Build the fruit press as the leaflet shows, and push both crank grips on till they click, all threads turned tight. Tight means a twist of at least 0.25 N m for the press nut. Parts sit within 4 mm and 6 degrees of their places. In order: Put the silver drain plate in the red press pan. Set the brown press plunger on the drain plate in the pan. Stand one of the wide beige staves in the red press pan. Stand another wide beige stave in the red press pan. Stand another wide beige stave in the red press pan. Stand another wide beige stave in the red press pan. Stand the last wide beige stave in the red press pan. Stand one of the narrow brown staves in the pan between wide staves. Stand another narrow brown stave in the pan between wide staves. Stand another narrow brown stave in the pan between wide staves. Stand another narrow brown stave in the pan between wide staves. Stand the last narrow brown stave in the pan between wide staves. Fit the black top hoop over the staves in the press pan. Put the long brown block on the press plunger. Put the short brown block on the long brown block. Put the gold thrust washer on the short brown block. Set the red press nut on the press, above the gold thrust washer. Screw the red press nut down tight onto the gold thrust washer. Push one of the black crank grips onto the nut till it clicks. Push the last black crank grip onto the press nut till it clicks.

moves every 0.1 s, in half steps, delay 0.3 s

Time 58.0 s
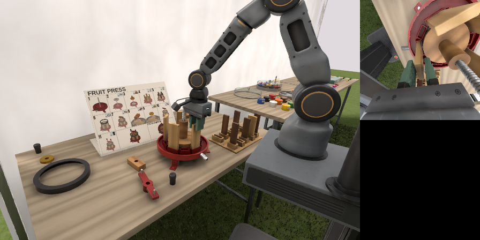C522 R524587434500600500434500575024e574473412

hold
R500480500
R503462501
R511458506
R522468515
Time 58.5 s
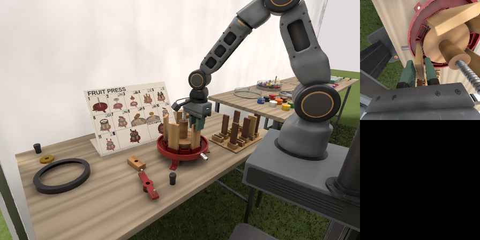C522 R524586434500600500434500575024e574473412

R539480529500510500500
R554488540500524500506
R560494544500532500500
R561498545501536497500
R563500545501536497500
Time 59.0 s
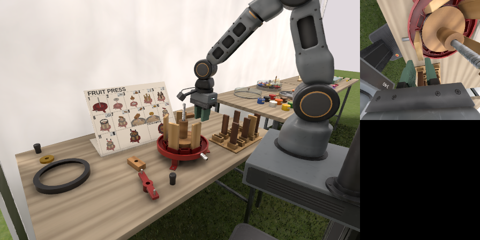C522 R532578440500600500441500581024e585468410

R562500543500536500500
R560500544500536500500
R560500544502536499500
R561500545502536499500
R563500545499536498500
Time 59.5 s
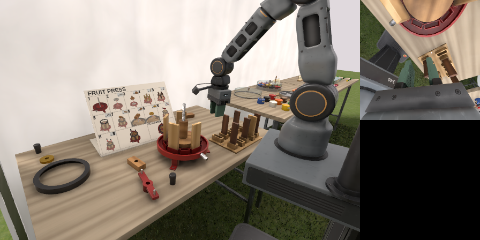C522 R549577452500600500472500596030e592467411

R560500544499536498500
R560500544502536499500
R561500545502536499500
R561500545500536500500
R561500545500536500500
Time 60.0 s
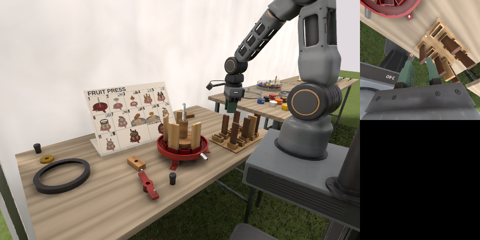C522 R566577464500600500506500600030e597466414

R561500545499536498500
R561500545501536497500
R561502545502536499500
R562504543500536500500
R560508544500536500500
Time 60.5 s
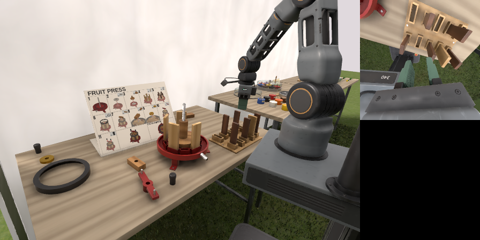C522 R581577475500600499536501593030e600467418

R554514540499534498500
R545522533501530497500
R526534519502526499500
R509544507500522500500
R501552502500514500500
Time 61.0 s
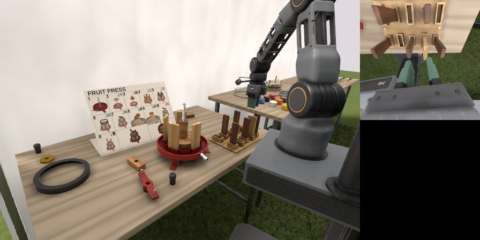C522 R598580486500600499565501576030e604469426

R498556501502506499476
R500552500
R500540500
R500522500
hold
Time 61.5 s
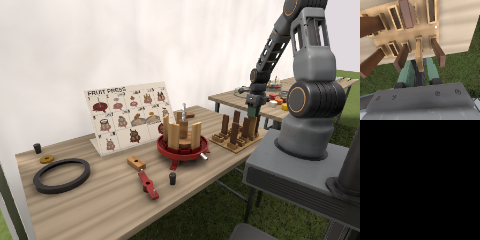C522 R600594488500600500575500566030e604476438

hold
hold
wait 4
R500498500
hold
hold
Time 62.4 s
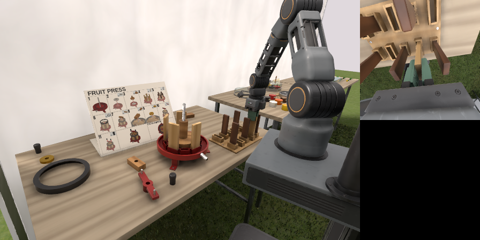C522 R600597488500600500575500566011e604477440

hold
R502476499
R502450499
R500424500
R498406501500502500500
R497396497500506500500
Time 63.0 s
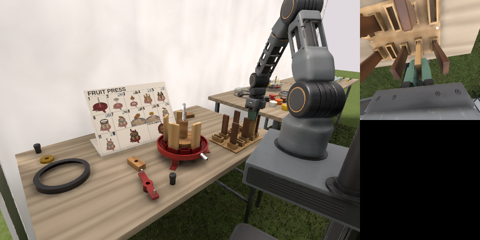C522 R600593488500600500575500566011e604474436

R491398495498508501500
R470408487498508501500
R447420477500508500500
R425440467500508500500
R414458463500508500500
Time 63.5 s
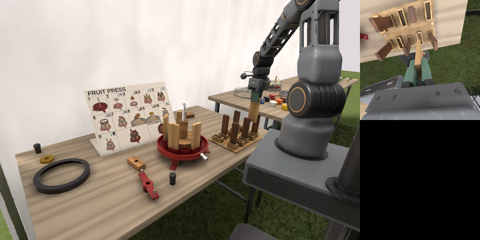C522 R599570488500600500577500563011e605468421

R409474461498508501500
R406486458498510501500
R401494458500510500500
R401498458501508502500
R404504459499508503500
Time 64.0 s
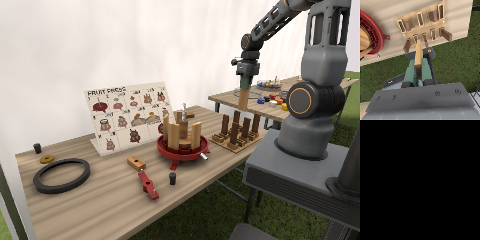C522 R579555479501600500582500557011e603465408

R404510459499508503500
R404522459500508500500
R406532460500508500500
R412548464499508503500
R423562468499508503500
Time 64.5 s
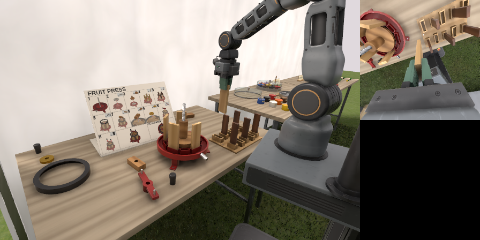C522 R550555466501600500587499549011e597466409

R443574474500508500500
R462578484500508500500
R480566494499506503500
R493546499
R499524498500502500500
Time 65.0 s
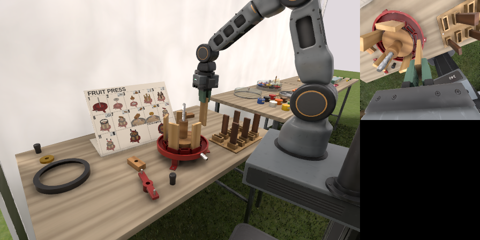C522 R530570458501600500591499542011e582470416

hold
hold
hold
R500510500
R497520499
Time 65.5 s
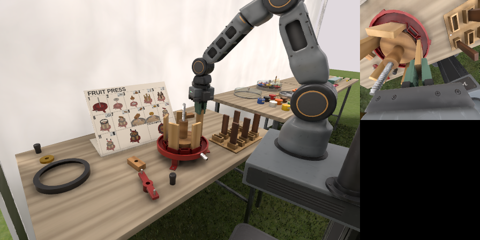C522 R529579457501600500592499540011e579472418

R497524499
R500524500
R502526499
R500526500
R500516500
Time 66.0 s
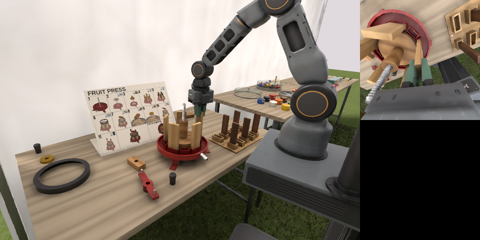C522 R528582457501600499592499540011e577474420

hold
hold
R500500500
hold
hold
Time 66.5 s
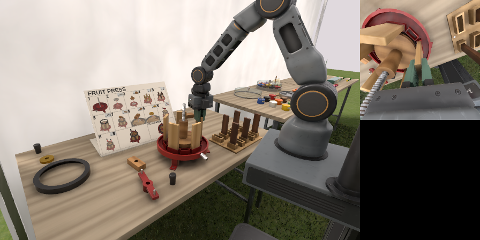C522 R528587457501600500592500540011e575475422

hold
R500500500500500500513
hold
R501502502
hold
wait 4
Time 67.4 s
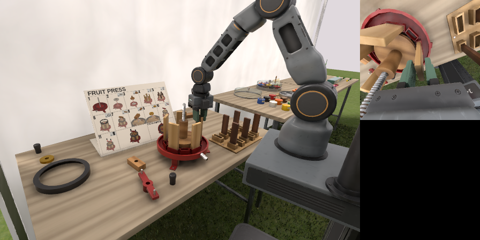C522 R529587457501600500592499540024e575475422

R500496500
R500476500
R500456500
R500448500
R502450499500498500506
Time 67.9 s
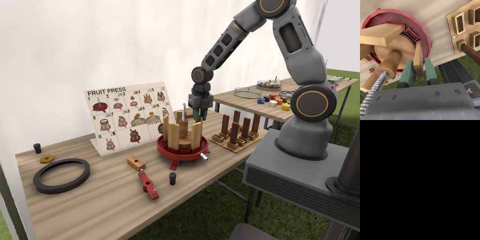C522 R528585457501600500592499540024e576475421

R516462502500494500500
R535474505500492500500
R563486510500488500500
R587492515500486500500
R600496515500484500500
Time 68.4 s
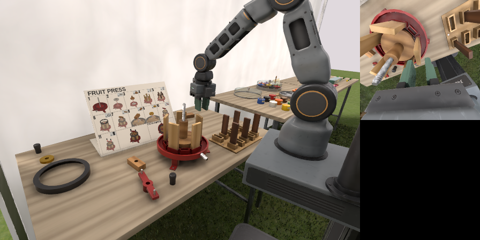C522 R532574457500600500590500543024e584470416

R602500515500482500500
R600508515499484498500
R598514514499484498500
R580526513502484499500
R559540510502488499500
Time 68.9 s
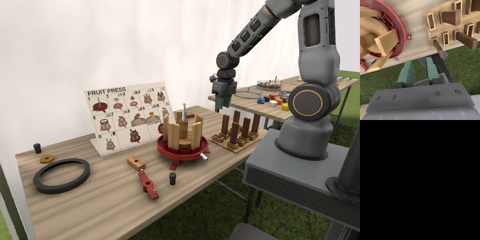C522 R558573461500600499583501556030e596466411

R530556504499490498500
R510564502499490498500
R501564502
R500560500500498500476
R500550500
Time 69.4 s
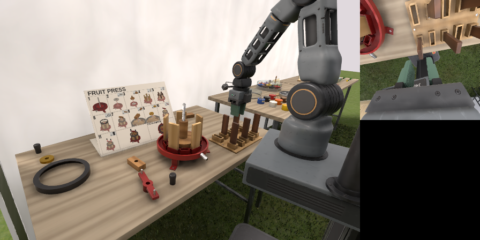C522 R572583463500600499576501565030e598467415

R500538500
R500520500
hold
hold
hold
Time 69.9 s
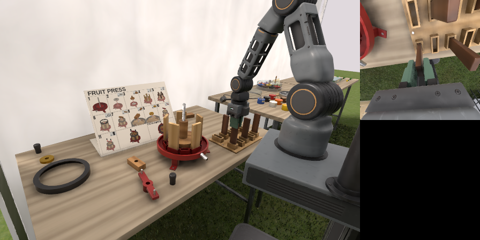C522 R572597463500600499575501566012e591472428

hold
R500474500
R499448498
R494426492502502499500
R486412487502504499500
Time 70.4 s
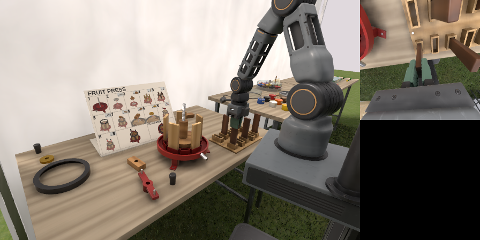C522 R572597463500600499575501566011e591472428

R479402481503512501500
R475398478505520502500
R472396475505524502500
R469398474505524502500
R466400471504524500500
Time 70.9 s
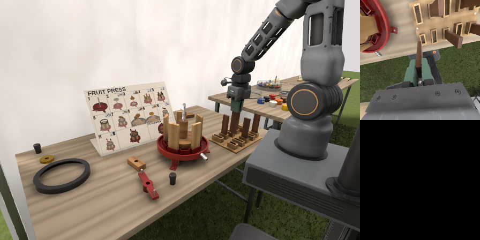C522 R567571459500600503580499560011e602464404

R462404467504522500500
R448420455502514499500
R433436446
R420454445496502502500
R408470448
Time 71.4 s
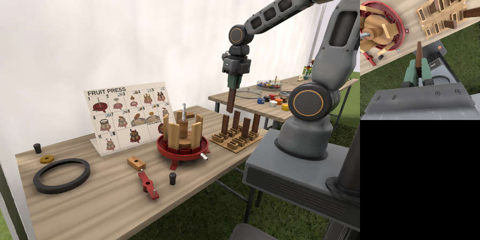C522 R557544450501600507590496543011e614464391

R398486457
R392498468496500500500
R388510479
R387518486496502502500
R389526491
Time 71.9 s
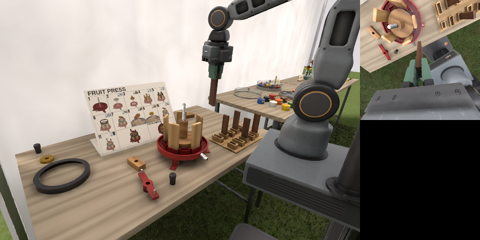C522 R532537438501600505591497542011e605464398

R390530498
R391536504498500501500
R396540506496500502500
R408550509
R429562511498502501500
